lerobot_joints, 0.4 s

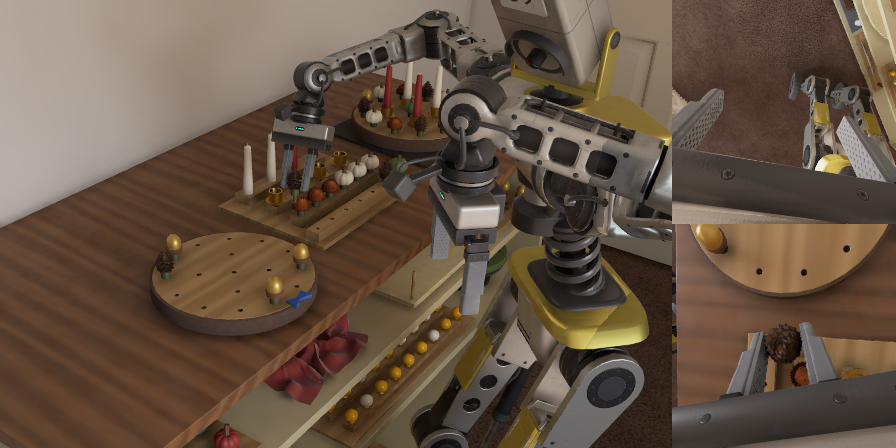R joints 69 90 -80 111 -76 62 -45, 384 -363 130, 21 36 -91, 87 -50 0, 31. L joints 7 115 19 119 125 -99 35, 296 341 356, 0 0 -100, 0 -100 0, 110. Torso joints 422. Base. Camera 608 1184 914, -17 -86 -49, -98 18 3
{"right_j1.pos": 69.1, "right_j2.pos": 90.1, "right_j3.pos": -80.0, "right_j4.pos": 110.5, "right_j5.pos": -76.1, "right_j6.pos": 61.5, "right_j7.pos": -45.3, "right_grip.pos": 28, "left_j1.pos": 6.6, "left_j2.pos": 115.2, "left_j3.pos": 19.4, "left_j4.pos": 119.1, "left_j5.pos": 125.0, "left_j6.pos": -98.6, "left_j7.pos": 34.7, "left_grip.pos": 100, "t1.pos": 422.3, "forward.pos": 0.0, "left.pos": 0.0, "turn_left.pos": 0.0}

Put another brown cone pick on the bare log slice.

{"right_j1.pos": 71.3, "right_j2.pos": 74.8, "right_j3.pos": -80.8, "right_j4.pos": 102.4, "right_j5.pos": -82.2, "right_j6.pos": 61.9, "right_j7.pos": -36.9, "right_grip.pos": 0, "left_j1.pos": 6.7, "left_j2.pos": 115.2, "left_j3.pos": 19.4, "left_j4.pos": 119.1, "left_j5.pos": 125.0, "left_j6.pos": -98.7, "left_j7.pos": 34.7, "left_grip.pos": 100, "t1.pos": 421.9, "forward.pos": 0.0, "left.pos": 0.0, "turn_left.pos": 0.0}
